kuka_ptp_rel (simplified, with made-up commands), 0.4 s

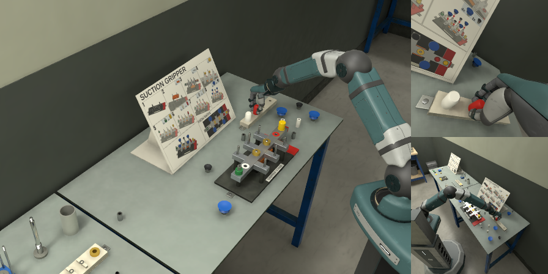R joints 80 49 80 13 0, 190 -680 862, 0 0 -100, 17 -99 0, 13, tips 16 31 124, 24 58 126, 6 60 125. Torso joints 593. Base. Camera 898 680 1906, -27 -74 -62, -95 31 5

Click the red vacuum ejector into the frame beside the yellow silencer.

PTP_REL {A1 -0.06, A2 -2.60, A3 0.93, A4 1.66, A5 0.05}
GRIP(0.0)
SET_thumb({thumb_x -0.9, thumb_y -5.0, thumb_z 3.3})
SET_index({index_x 0.4, index_y 2.0, index_z 1.0})
SET_middle({middle_x 0.0, middle_y 2.5, middle_z 1.8})
